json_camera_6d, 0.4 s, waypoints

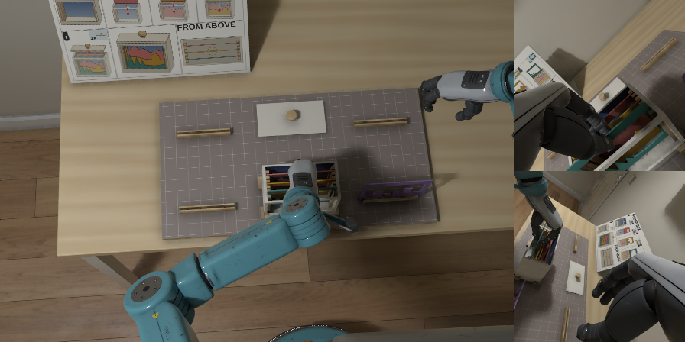R 338 -110 1193, 0 30 95, -92 -37 12, 40, tips 15 20 125, 21 75 126, 4 75 126. L 92 37 1332, 0 27 96, 5 96 -27, 0, tips 15 -41 125, 21 -54 125, 5 -55 125. Base. Camera 1429, 0 -30 -95
{"right": {"position": [0.338, -0.110, 1.193], "rotation": [-0.391, 0.877, -0.281, -0.920, -0.374, 0.116], "gripper": 0.040, "thumb": [0.015, 0.020, 0.125], "index": [0.021, 0.075, 0.126], "middle": [0.004, 0.075, 0.126]}, "left": {"position": [0.092, 0.037, 1.332], "rotation": [0.999, -0.045, 0.011, 0.046, 0.960, -0.275], "gripper": 0.000, "thumb": [0.015, -0.041, 0.125], "index": [0.021, -0.054, 0.125], "middle": [0.005, -0.055, 0.125]}, "base": [0.000, 0.000, 0.000]}

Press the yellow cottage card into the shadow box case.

{"right": {"position": [0.338, -0.109, 1.193], "rotation": [-0.391, 0.876, -0.281, -0.920, -0.374, 0.116], "gripper": 0.040, "thumb": [0.015, 0.019, 0.125], "index": [0.021, 0.075, 0.126], "middle": [0.004, 0.075, 0.126]}, "left": {"position": [0.092, 0.040, 1.340], "rotation": [0.999, -0.045, 0.010, 0.046, 0.961, -0.273], "gripper": 0.000, "thumb": [0.015, -0.040, 0.125], "index": [0.021, -0.055, 0.126], "middle": [0.005, -0.056, 0.125]}, "base": [0.000, 0.001, 0.000]}
